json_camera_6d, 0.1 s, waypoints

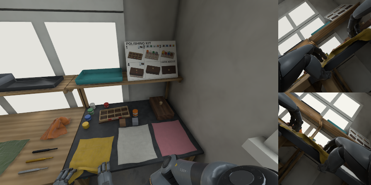R -208 466 614, -27 17 95, -22 -97 12, 46, tips 17 15 124, 26 77 125, 6 78 124, -15 78 121. L -374 480 589, 0 14 99, 0 99 -14, 45, tips 17 -16 123, 26 -78 125, 6 -77 124, -15 -78 121. Base. Head -25 32. Camera 720, 0 -85 -53
{"right": {"position": [-0.208, 0.466, 0.614], "rotation": [-0.939, 0.176, -0.296, -0.219, -0.969, 0.116], "gripper": 0.046, "thumb": [0.017, 0.015, 0.124], "index": [0.026, 0.077, 0.125], "middle": [0.006, 0.078, 0.124], "ring": [-0.015, 0.078, 0.121]}, "left": {"position": [-0.374, 0.480, 0.589], "rotation": [1.000, 0.001, -0.004, -0.002, 0.990, -0.144], "gripper": 0.045, "thumb": [0.017, -0.016, 0.123], "index": [0.026, -0.078, 0.125], "middle": [0.006, -0.077, 0.124], "ring": [-0.015, -0.078, 0.121]}, "base": [0.000, 0.000, 0.000], "head": [-0.438, 0.559]}

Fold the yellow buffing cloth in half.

{"right": {"position": [-0.208, 0.467, 0.612], "rotation": [-0.939, 0.177, -0.296, -0.220, -0.968, 0.119], "gripper": 0.040, "thumb": [0.017, 0.019, 0.124], "index": [0.026, 0.073, 0.125], "middle": [0.006, 0.074, 0.124], "ring": [-0.015, 0.074, 0.121]}, "left": {"position": [-0.374, 0.480, 0.587], "rotation": [1.000, 0.001, -0.004, -0.002, 0.989, -0.145], "gripper": 0.039, "thumb": [0.017, -0.019, 0.123], "index": [0.026, -0.074, 0.125], "middle": [0.006, -0.074, 0.124], "ring": [-0.015, -0.074, 0.121]}, "base": [0.000, 0.000, 0.000], "head": [-0.438, 0.559]}
